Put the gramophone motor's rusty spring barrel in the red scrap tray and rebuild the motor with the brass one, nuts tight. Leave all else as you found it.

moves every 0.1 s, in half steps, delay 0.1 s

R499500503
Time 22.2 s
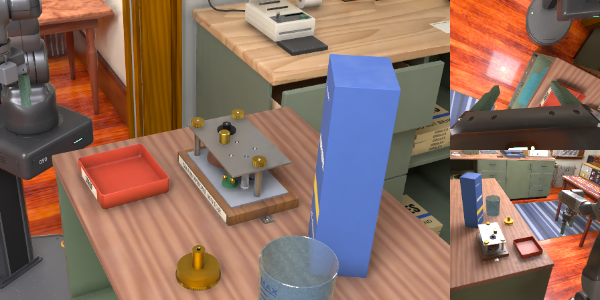C531 R391668554500600500556500583110e379584642

B504502498
R501498502 B515508495
B529516490
B541523485
B547527483
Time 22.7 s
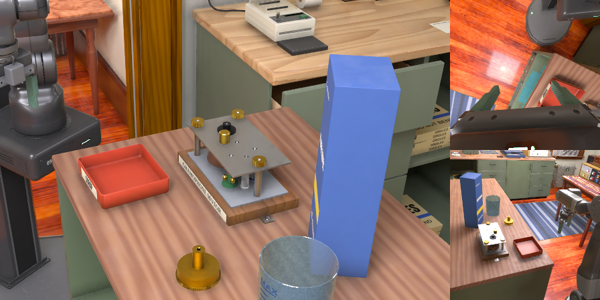C531 R397668553500600500558500582110e385584642

B548528482
R498500501 B545525484
B536520487
B523513492
hold
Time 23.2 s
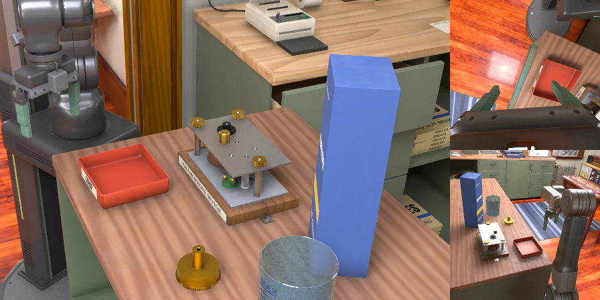C531 R418669548500600500562500578110e410584637

hold
hold
hold
hold
hold
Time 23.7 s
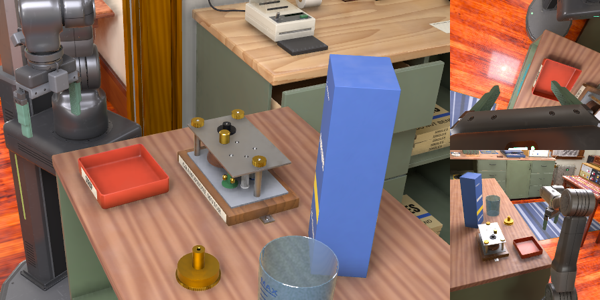C531 R417669548500600500562500578110e412584637

hold
hold
R504498502500502500500
R511496505500506500500
R523492511500516500500
R538488515500526500500
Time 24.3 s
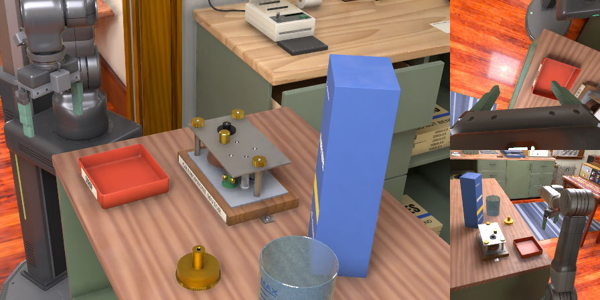C531 R418668549500600500564500577110e412584637

R559484519500540500500
R575480525500552500500
R588476530500562500500
R597474531500570500500
R602476532499574498500
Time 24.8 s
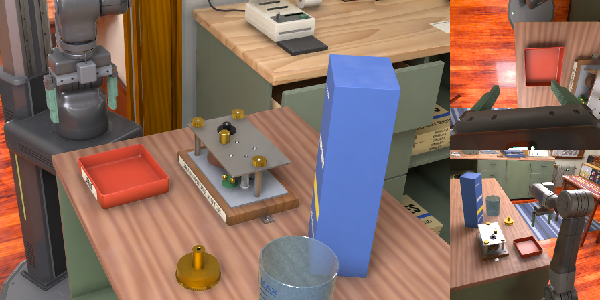C531 R437663554500600500592500540110e416583642

R606478534499574498500
R606480534500574500500
R606482534502574499500
R605486532500576497500
R604488533499576498500
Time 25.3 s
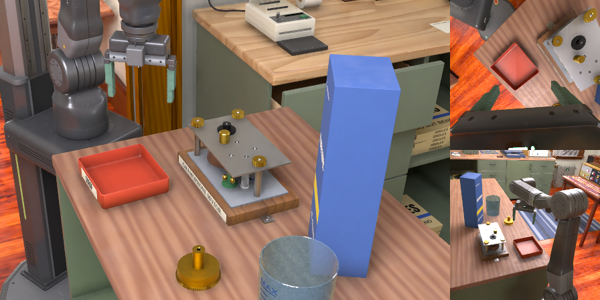C531 R463658562499600500598501480110e420583643

R604490533500574500500
R600492531502570499500
R587496528500562497500
R572496524499554498500
R554496520499542498500
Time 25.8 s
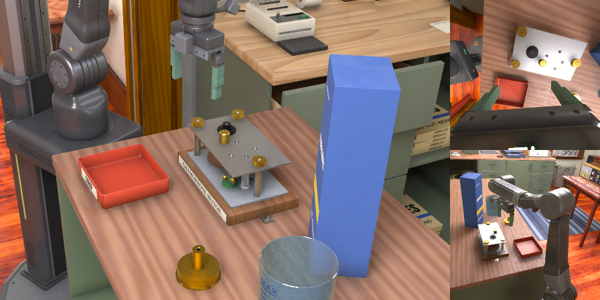C531 R489656570499600500566500425110e430585640

R537498513502528499500
R520498507502516499500
R510498503500508500500
R502498503
hold
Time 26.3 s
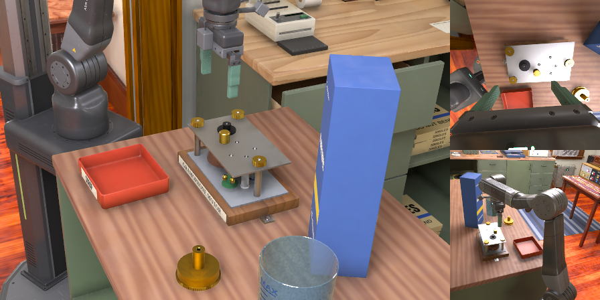C531 R499656573499600500546500411110e435587639

hold
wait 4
R495498504
hold
hold
hold
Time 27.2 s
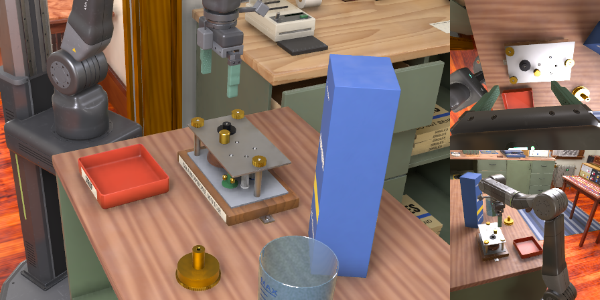C531 R499656573500600500546500411110e435587640

R497502502499504498460
R492506503499510498460
R486516508500524500460
R481528511500538500500
R475544516500554500460
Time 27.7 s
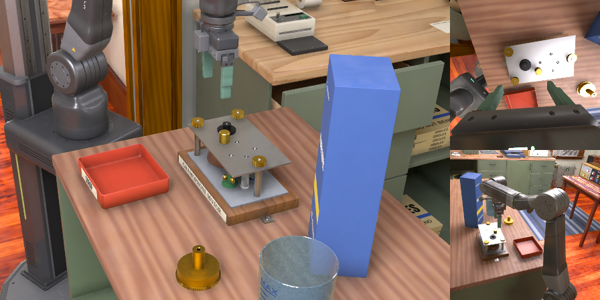C531 R497658574500600500534500406082e434586640

R468554521500568500465
R466558522500572500500
R468554521499568498500
R475544516500556500500
R481530511500540500500
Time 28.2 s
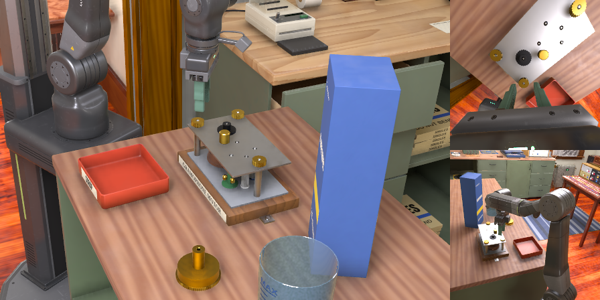C531 R489673579500600500476500403036e430585643

R489518508500524500500
R494508505500512500500
hold
R498500501
hold
hold
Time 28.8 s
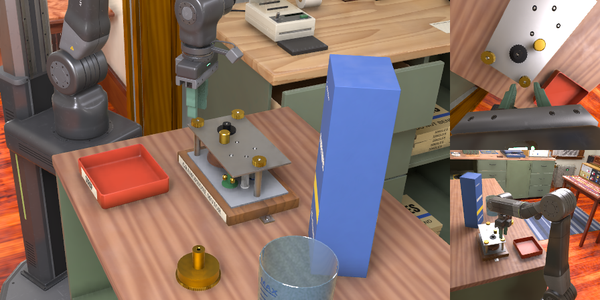C531 R488676580500600500461500408036e429585644

hold
R498506501
R498514501
R500526500
R500532500
R500528503
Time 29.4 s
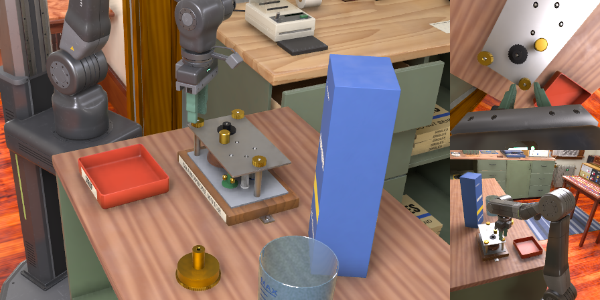C531 R488680580500600500461500408036e430585643

R500516503
R498506501
hold
hold
R498498501500500500464
hold
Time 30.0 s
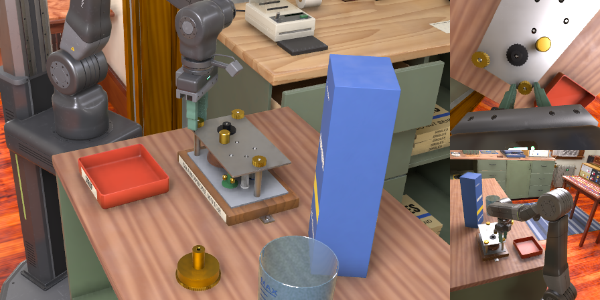C531 R488684580500600500461500408036e431585642

hold
hold
hold
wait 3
R498500501499476498500
R498500501499446498500
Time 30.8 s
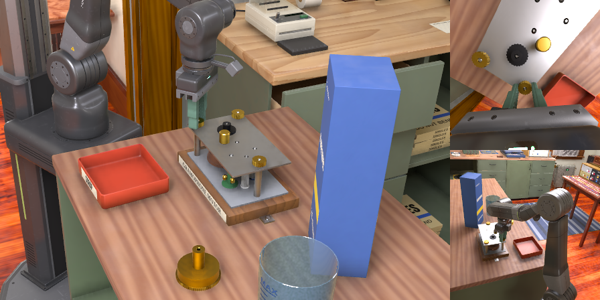C531 R488684580500600500461500408027e431585642

R498500501500414500500
R498500501500392500500
R500500503500382500500
R500500503500378500500
R500500503500378500500
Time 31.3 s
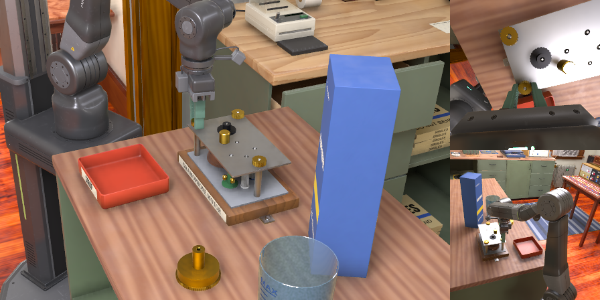C531 R488684580500600500538500408027e431585642

R498500504500378500500
R498500504500378500500
R498500504500378500500
R498500504500378500500
R498500504500378500500
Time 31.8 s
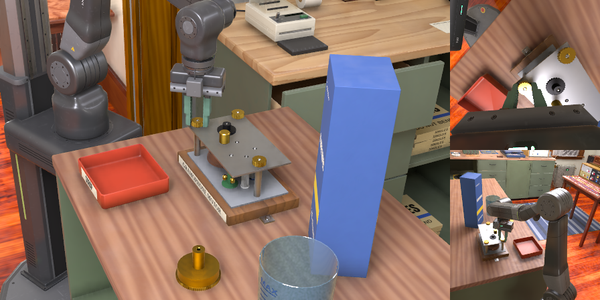C531 R488684580500600500600500494027e431585642

R496500505500378500500
R496500505500378500500
R495500504500378500500
R495500504502378499500
R495500504502378499500
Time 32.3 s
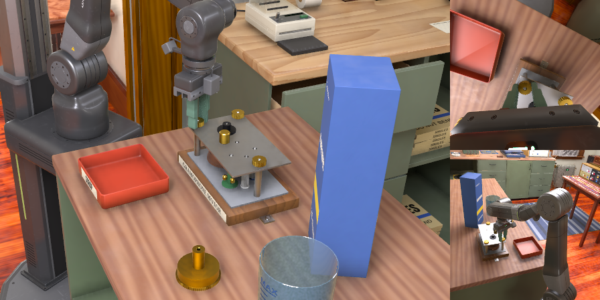C531 R488684580500600500549500587027e431585642

R495500504500378500500
R495500504500378500500
R495500504500378500500
R494500502500378500500
R496500501500378500500
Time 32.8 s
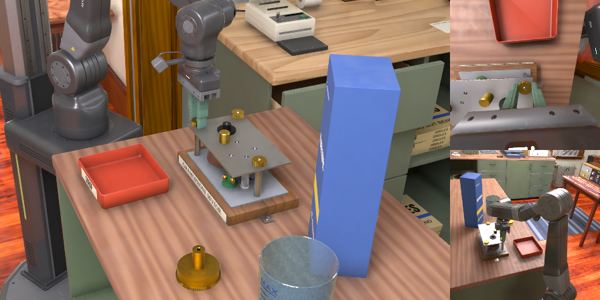C531 R488684580500600500443501582027e431585642

R496498501500378500500
R496498501500378500500
R496498501500378500500
R497498500500382500510
R497498500498404501500
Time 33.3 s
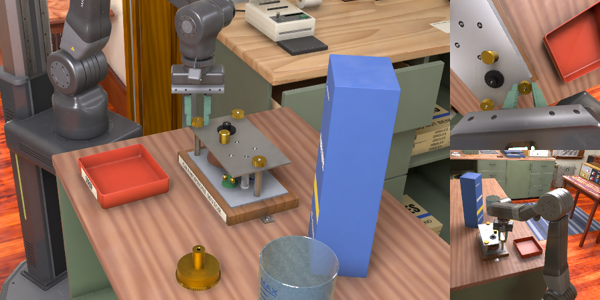C531 R488684580501600500401501484027e431585642

R497500500498434501500
R498500501500486500500
R498500501500538500500
R498500501500582500500
R498500501500608500500
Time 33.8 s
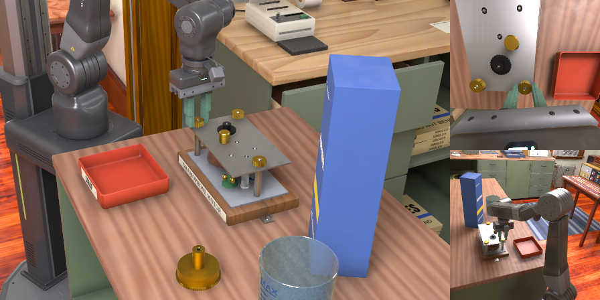C531 R488684580501600500413501450027e431585642

R497500500500620500500
R498498501500622500500
R498498501501622502500
R498498501500622500500
R498500501500622500500
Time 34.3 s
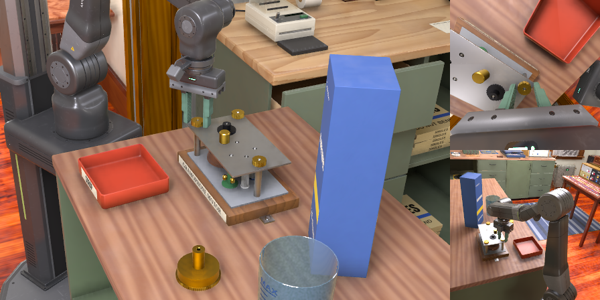C531 R488683580500600500414500551037e431585642

R498498501500622500500
R498498501502622499500
R498500501500622500500
R498500501500622500500
R500500503500622500500
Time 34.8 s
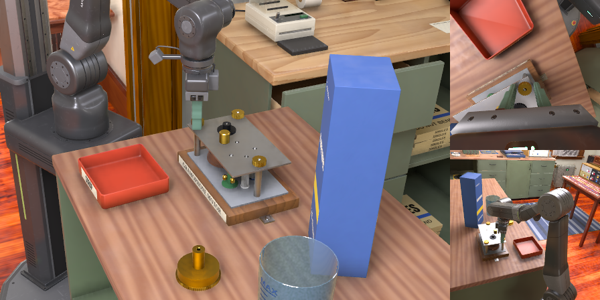C531 R488684580500600500509500600037e431585642

R498498501500622500500
R498498501500622500500
R498498501500622500500
R498500501502622499500
R498500501502622499500
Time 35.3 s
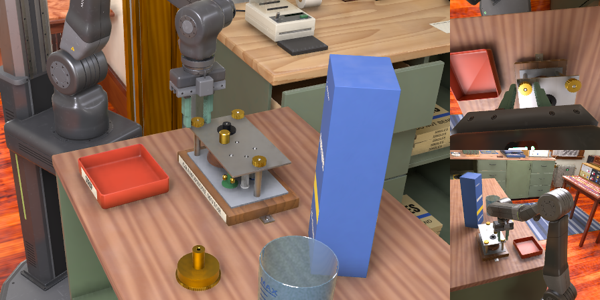C531 R488684580500600500594500535037e431585642

R500498500500622500500
R500498500500622500500
R498498501500622500500
R498500501500622500500
R498500501500622500500
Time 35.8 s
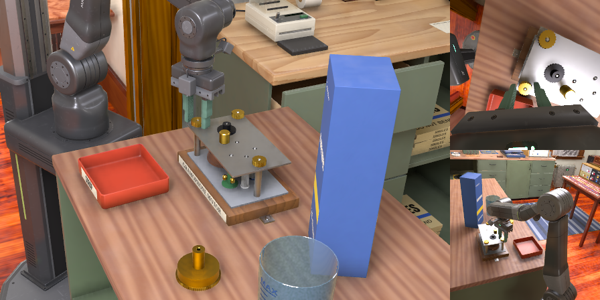C531 R488684580500600500572500431037e431585642

R500500503500622500500
R498498501500618500463
R498498501500596500500
R498498501500570500500
R498498501500538500500
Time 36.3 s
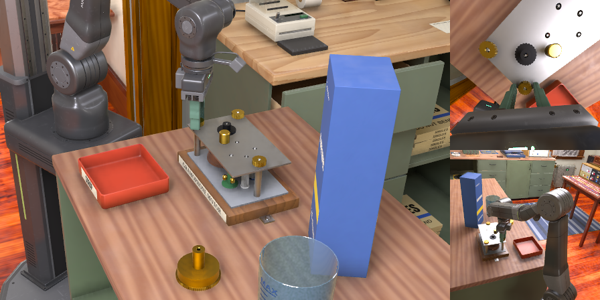C531 R488684580500600500477500403028e431585642

R498498501500514500500
hold
hold
hold
hold
R498498501500474500500
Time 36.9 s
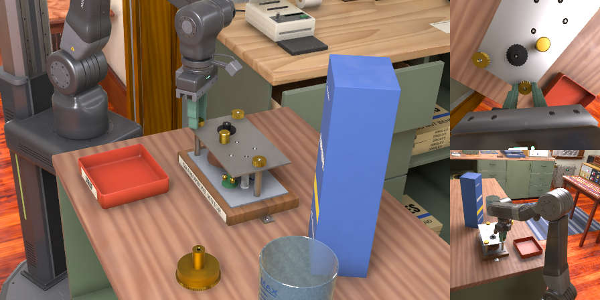C531 R488684580500600500460500408027e431585642

R498498501500446500500
R498498501500416500500
R498498501500392500500
R498498501500380500500
R500498503499378498500
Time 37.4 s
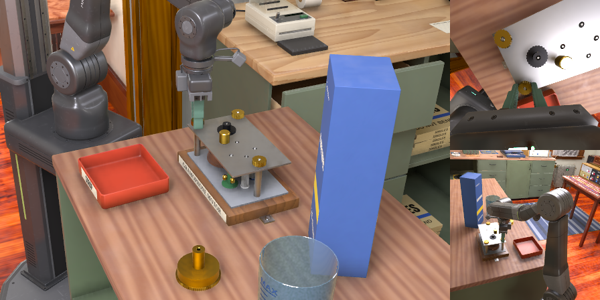C531 R488684580500600500527500404027e431585642

R500498503499378498500
R498498504499378498500
R498498504499378498500
R498498504499378498500
R498498504499378498500
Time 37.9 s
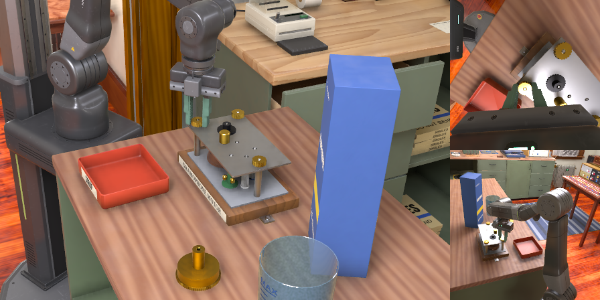C531 R488684580500600500598500483027e431585642

R498498504499378498500
R498498504499378498500
R495498504500378500500
R495498504500378500500
R495498504500378500500
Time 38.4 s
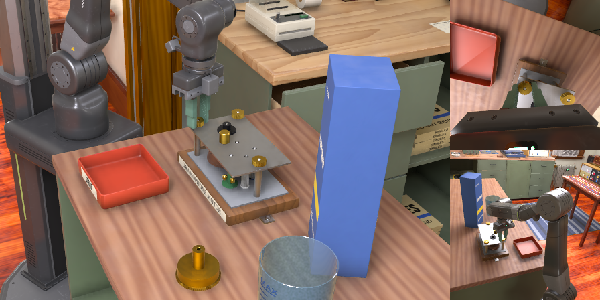C531 R488683580500600500558500581027e431585642

R495498504500378500500
R495498504502378499500
R495498504500378500500
R497498502500378500500
R496498501500378500500
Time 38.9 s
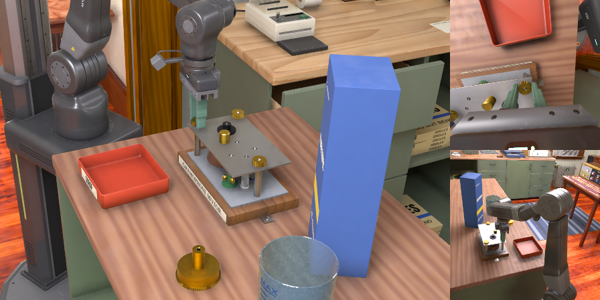C531 R488683580500600500452501588027e431585642

R496498501500378500500
R496498501500378500500
R496498501500378500500
R496498501500378500500
R496498501500382500510
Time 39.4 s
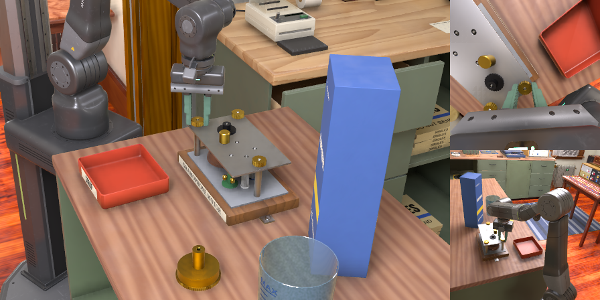C531 R488683580500600500400500495027e431585642

R498498501500402500500
R498498501500434500500
R498498501500486500500
R498498501500538500500
R498498501500582500500
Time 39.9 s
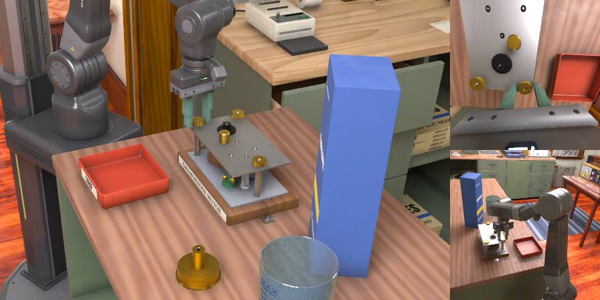C531 R488683580500600500417500445037e431585642

R498500501500608500500
R498500501500620500500
R498500501500622500500
R498498501500622500500
R498498501500622500500
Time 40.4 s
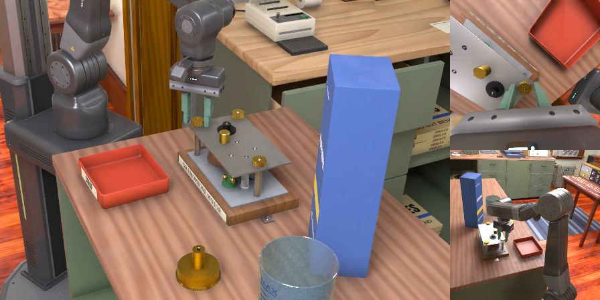C531 R488683580501600500409500541037e431585642

R498498501500622500500
R498500501500622500500
R498500501500622500500
R498500501500622500500
R498498501502622499500
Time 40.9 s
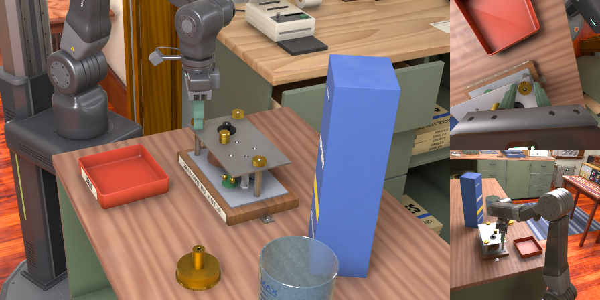C531 R488683580500600499498501600037e431585642

R498498501502622499500
R498498501500622500500
R498500501501622502500
R498500501500622500500
R498500501500622500500
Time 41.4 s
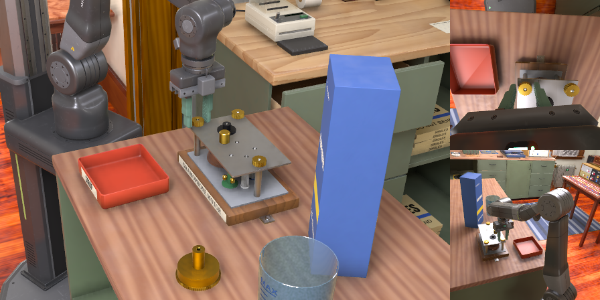C531 R488683580500600500589500546037e431585642

R500498503500622500500
R498498501502622499500
R498498501499622498500
R498498501500622500500
R500500503500622500500
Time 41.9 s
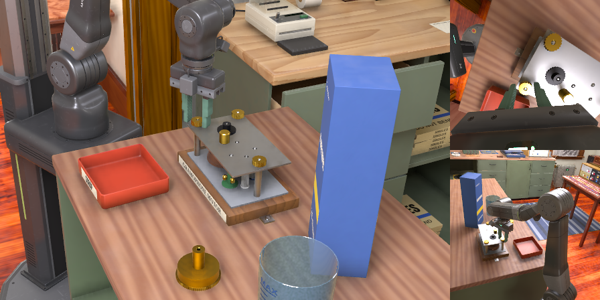C531 R488683580500600500580500440037e431585642

R500500500500622500500
R498498501500622500500
R498498501500618500463
R498498501500598500500
R498500501500570500500
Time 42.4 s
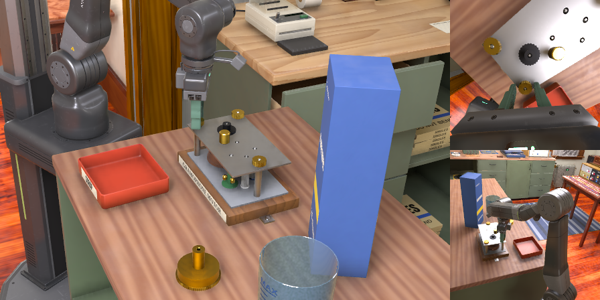C531 R488683580500600500476500403037e431585642

R498500501500538500500
hold
hold
hold
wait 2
R498500501500476500500
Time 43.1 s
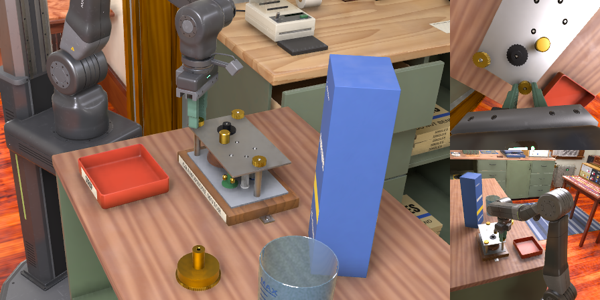C531 R488683580500600500460500408027e431585642

R498500501500446500500
R498498501499414498500
R498498501499392498500
R498498501500382500500
R500498503499378498500
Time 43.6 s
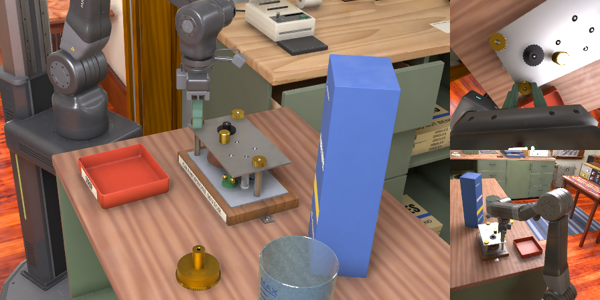C531 R488683580500600500517500401027e431585642

R498498504499378498500
R498498504500378500500
R498498504500378500500
R498498504500378500500
R498496504500378500500
